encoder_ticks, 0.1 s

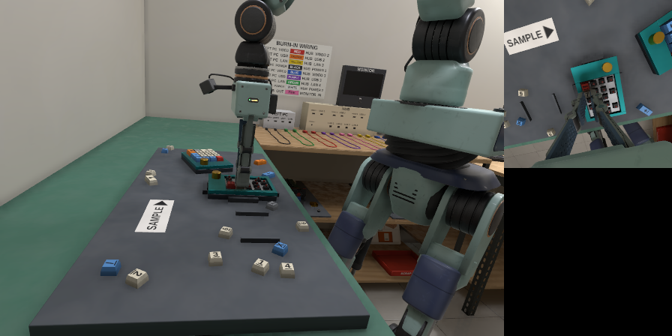R joints -6 41 -24 115 33 31 -19, 457 -106 68, 0 1 -100, -39 -92 -1, 13. Torso joints 409. Camera 748 374 253, -52 -80 -29, -85 52 10
1983,2516,1774,3353,2419,2398,1835,13,409

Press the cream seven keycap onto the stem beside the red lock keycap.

1983,2515,1774,3353,2419,2399,1835,28,409
